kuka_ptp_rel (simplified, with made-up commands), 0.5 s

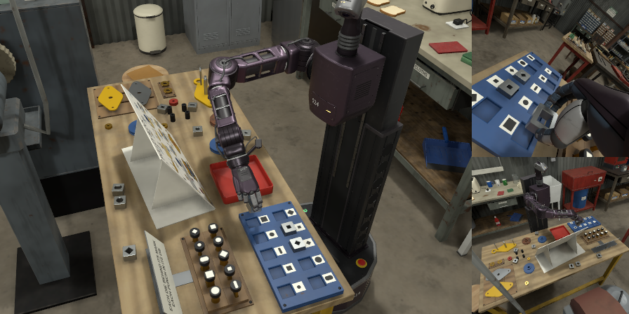R joints 92 12 -103 82 109 -38 -13, 496 140 923, -9 10 -99, 26 96 8, 31, tips 12 18 104, 20 61 105, 6 61 105, -8 36 47, -18 35 43. Torso joints 629. Base. Camera 1032 840 1843, -43 -63 -65, -83 56 1

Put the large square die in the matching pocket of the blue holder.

PTP_REL {A1 -5.18, A2 -0.48, A3 -1.26, A4 -1.65, A5 -3.87, A6 3.72, A7 -1.40}
GRIP(15.7)
